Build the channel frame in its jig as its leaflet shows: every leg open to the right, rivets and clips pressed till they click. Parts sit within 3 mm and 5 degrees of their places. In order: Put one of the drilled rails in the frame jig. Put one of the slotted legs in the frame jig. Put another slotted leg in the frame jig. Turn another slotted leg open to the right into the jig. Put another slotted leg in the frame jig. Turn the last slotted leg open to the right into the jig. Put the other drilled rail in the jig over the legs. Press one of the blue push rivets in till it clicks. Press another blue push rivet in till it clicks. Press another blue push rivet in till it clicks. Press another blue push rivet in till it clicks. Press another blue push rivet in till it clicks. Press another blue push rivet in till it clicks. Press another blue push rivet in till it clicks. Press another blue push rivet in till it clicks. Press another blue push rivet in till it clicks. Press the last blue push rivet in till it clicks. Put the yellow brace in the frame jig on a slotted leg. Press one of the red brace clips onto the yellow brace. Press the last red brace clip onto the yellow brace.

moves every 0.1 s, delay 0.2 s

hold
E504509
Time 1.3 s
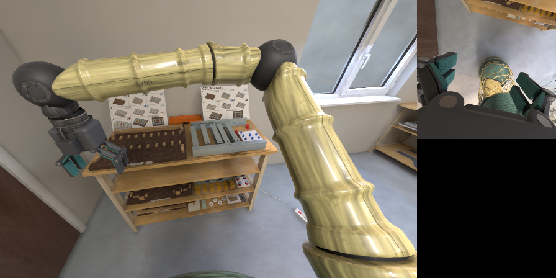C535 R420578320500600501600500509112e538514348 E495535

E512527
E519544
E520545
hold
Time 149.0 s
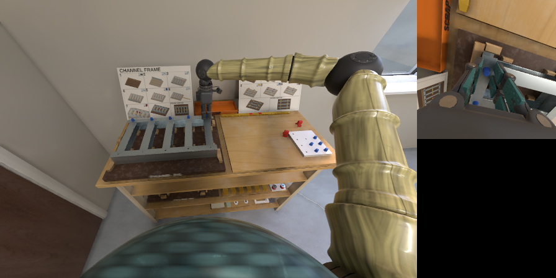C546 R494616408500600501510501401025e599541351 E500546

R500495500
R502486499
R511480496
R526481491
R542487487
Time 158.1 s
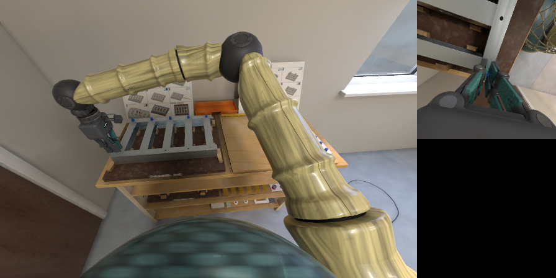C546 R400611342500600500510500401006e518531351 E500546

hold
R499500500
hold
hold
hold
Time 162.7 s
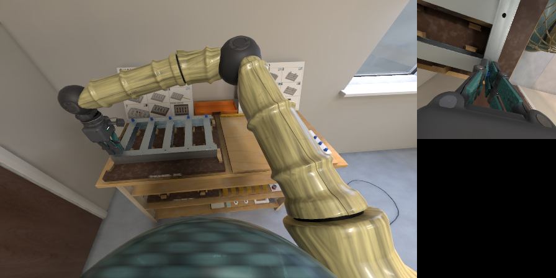C546 R400615342500600500509500400006e518533352 E500546

R500508500
R500510500
R500510500
R500508500
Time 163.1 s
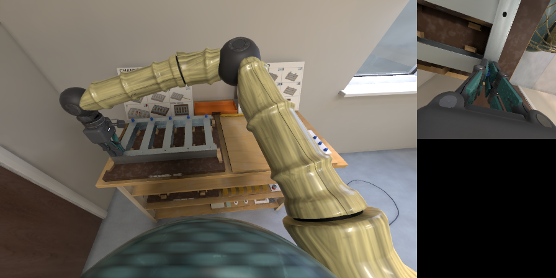C546 R400616342499600501509501400006e518533352 E500546

R500505500
R500503500
R500501500
R500500500
hold
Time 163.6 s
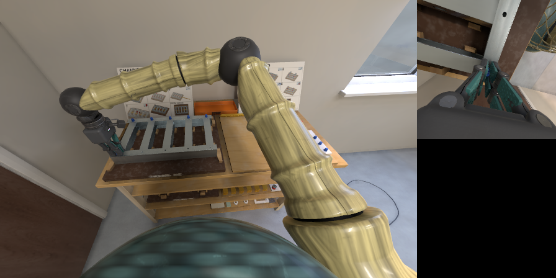C546 R400616342500600500509500400006e518533352 E500546

hold
R500500500500500501519
hold
hold
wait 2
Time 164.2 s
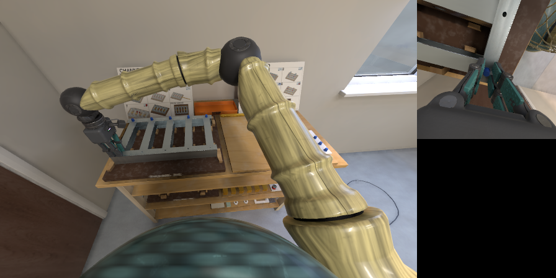C546 R400616342499600500509500400025e519533352 E500546

hold
R501495500
R502486500
R511482501
R528485501
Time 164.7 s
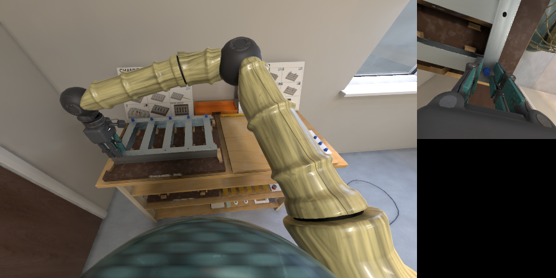C546 R401614342499600500509501400025e520532351 E500546

R545490502
R557494504
R563497504500500499500
R564499504
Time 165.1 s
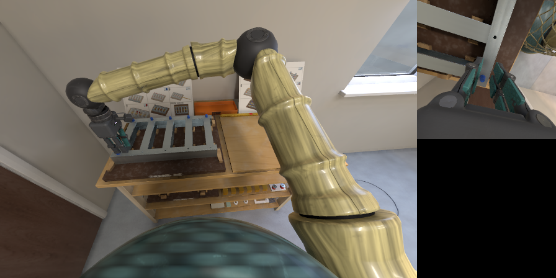C546 R415609343499600501509501400025e537527353 E500546

R564500504
R565500504
R566500504
R565500504
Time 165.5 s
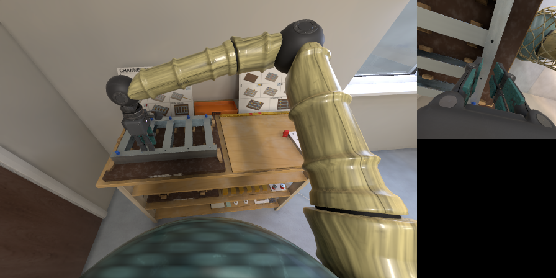C546 R443608345499600501509501400025e565525353 E500546

R565500503
R565500503e565506484
R565500504e564510481
R565501504
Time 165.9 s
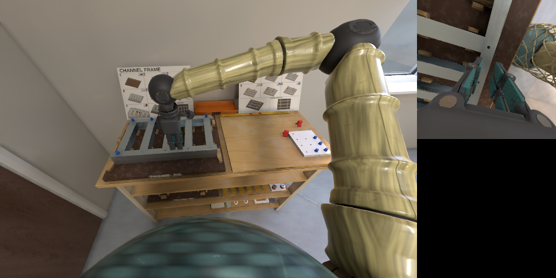C546 R472608347499600501509501400025e594526347 E500546

R565501504
R565500504
R565500504
R565500504e558516461
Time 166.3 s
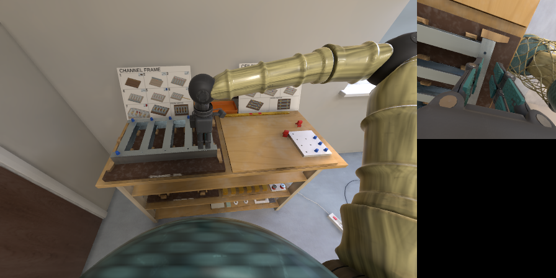C546 R500608349499600501509501400025e623530334 E500546

R565500504e556519458
R565500504e552519455
R565500504e548520453
R565500504e544521451
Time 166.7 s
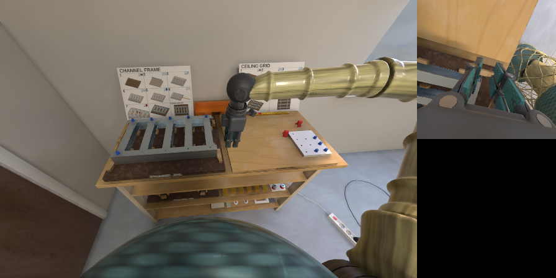C546 R528608351499600501509501400025e648538315 E500546

R565500504e540523450
R565500504
R565500504
R564500504
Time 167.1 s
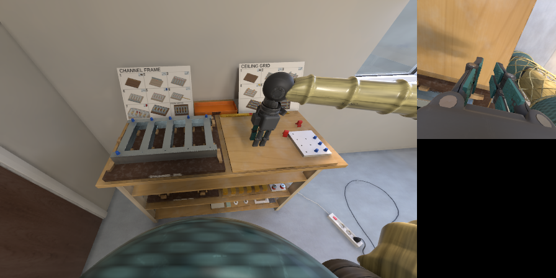C546 R557608352499600501509501400025e666548293 E500546

R564500504
R565499504
R565500504
R565501504
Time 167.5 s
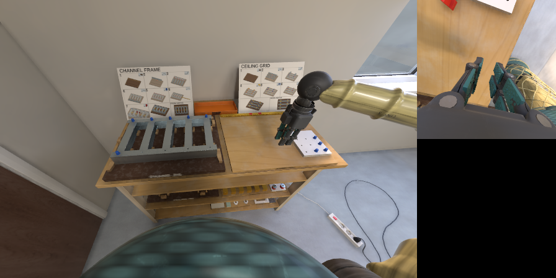C546 R585608354499600501509501400025e677558271 E500546

R562501504
R557502503
R549505503
R539508503
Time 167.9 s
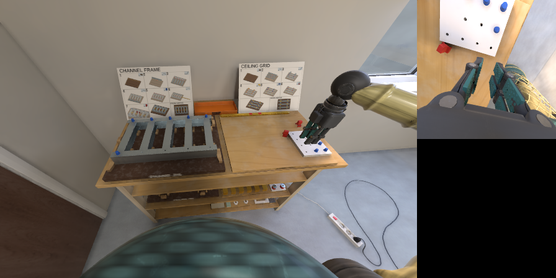C546 R613608356499600501509501400025e682567255 E500546

R526513502
R512522501
R502525501
R499522501
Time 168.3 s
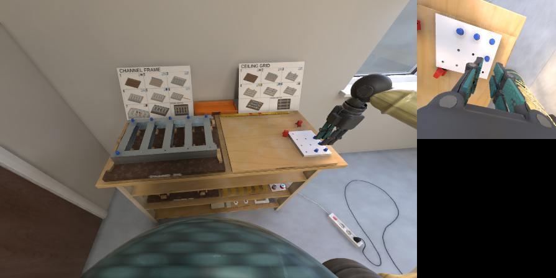C546 R628613357499600501509501400025e683572250 E500546

R499514500
R500506499
hold
hold
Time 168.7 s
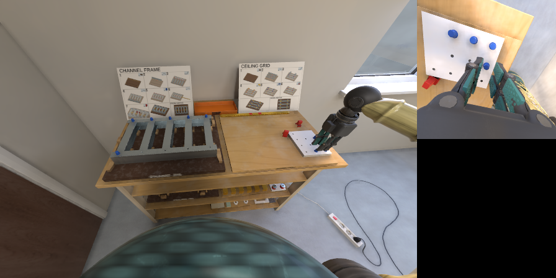C546 R628622357500600501509501400025e683573249 E500546

hold
hold
R499499500
R498499500
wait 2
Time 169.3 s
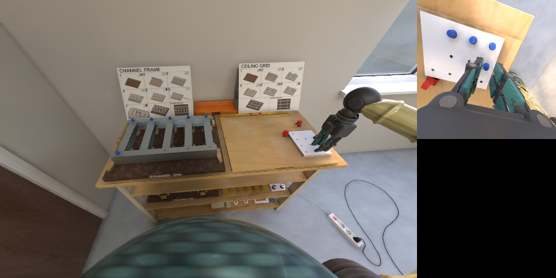C546 R628622357500600501509501400025e683573249 E500546

hold
R500506500500499500500
R500513500
R500515500
R499513501
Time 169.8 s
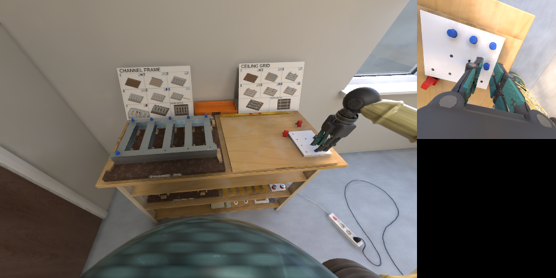C546 R628624357500600501510501401025e683573249 E500546

R499507500
hold
hold
R499499500500500500475
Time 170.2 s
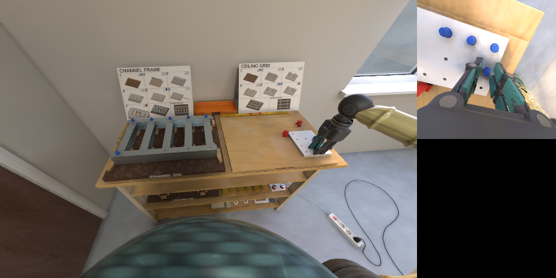C546 R628628357500600501510501401025e683573249 E500546

hold
R500500500
R500500500
hold
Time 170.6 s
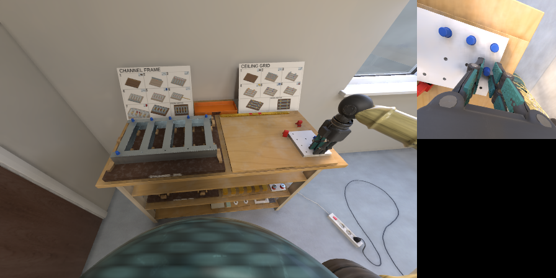C546 R628628357500600501510501401007e683573249 E500546

hold
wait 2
R499487500
R497475500
R487472499
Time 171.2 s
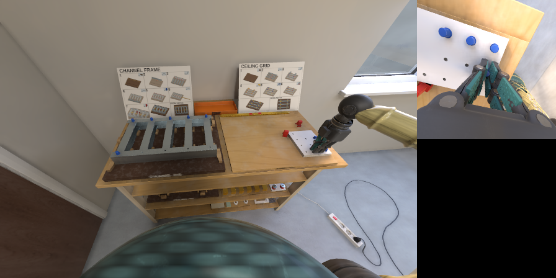C546 R628628357500600501510501401007e683573249 E500546

R473475498
R456480498e496487523
R442486497e494486531
R435493497e491481537
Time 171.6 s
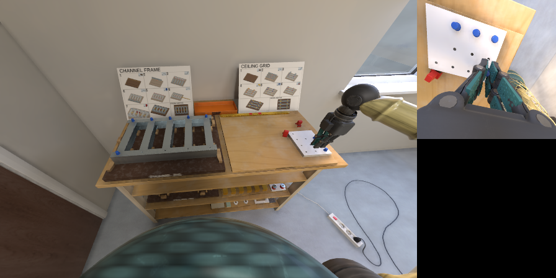C546 R620616357500600501510501401006e682569255 E500546

R434496497e489478539
R434497496e485477543
R433497496e482477546
R433498496e477475549
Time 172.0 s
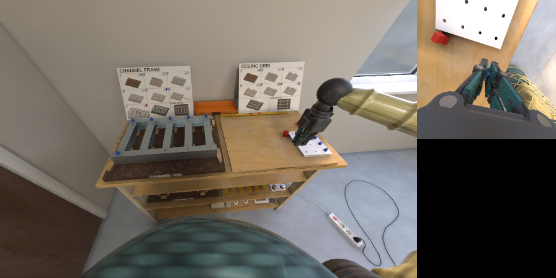C546 R592613355501600501510501401006e677559273 E500546

R433498496e474476550
R434497496e470477551
R434498497e465477552
R433498497e459478553
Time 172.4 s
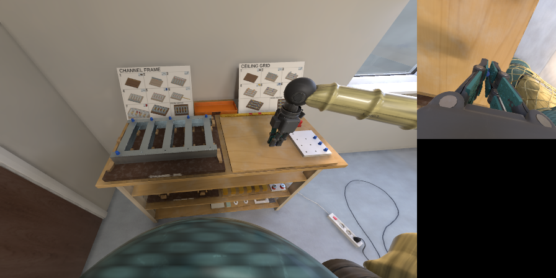C546 R563612353501600501510501401006e665549295 E500546

R433498497e455479552
R433498496e453479549
R433498496e448481547
R434498497e446483544
